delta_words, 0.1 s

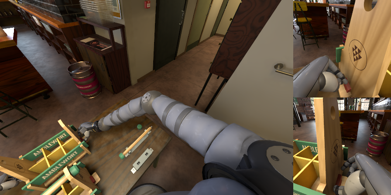R -392 643 289, -48 79 -39, -72 -10 69, 28, tips 15 17 125, 15 78 125, 6 43 73, -10 41 64, -21 39 59. L -584 660 102, 44 79 43, 70 0 -71, 0, tips 9 -51 120, 19 -39 121, 6 -46 63, -10 -43 56, -22 -41 51. Base. Camera 722, 0 72 70, 100 0 0

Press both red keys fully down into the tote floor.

R right 3 down 1 near 2 tipaway 2 tipleft 2 open 1t500499500i500500500m500500501r500500501l500500501 L down 1 tipaway 0t507502502i499496502m500502502r500501503l501501503 B500500500
